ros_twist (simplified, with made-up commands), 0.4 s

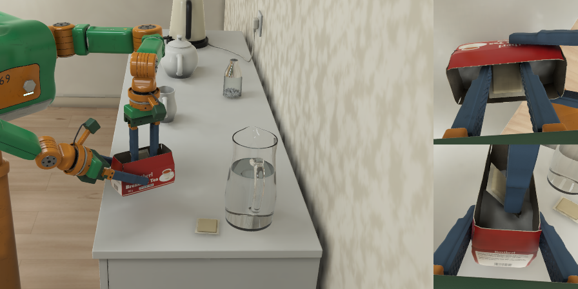R 393 128 98, 22 86 -46, 97 -26 -1, 65. L 403 148 131, 0 0 -100, -25 -97 0, 36. Camera 1327 -704 797, -57 69 -44, 75 66 4

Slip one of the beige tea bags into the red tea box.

right_twist: {linear: {x: 0.000, y: 0.000, z: 0.000}, angular: {x: 0.00, y: 0.00, z: 0.00}}
right_gripper: {position: 0.063}
left_twist: {linear: {x: -0.003, y: 0.002, z: -0.053}, angular: {x: 0.00, y: 0.00, z: 0.00}}
left_gripper: {position: 0.035}
